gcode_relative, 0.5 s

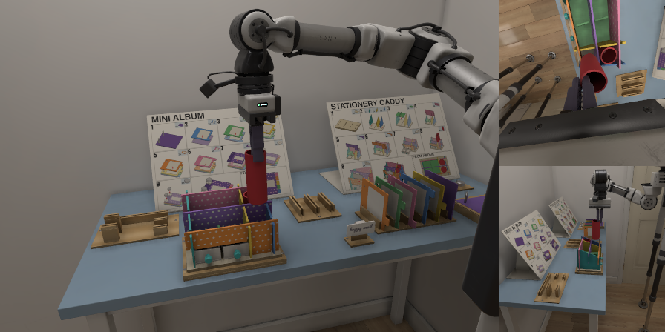R 512 343 246, 0 0 -100, 99 15 0, 4. Base. Camera -84 383 443, 94 -4 -34, -6 -100 -5

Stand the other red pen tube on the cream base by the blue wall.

G91 G1 X1.9 Y-0.1 Z-20.7 A0.2 B0.2 C0.0 S0.0
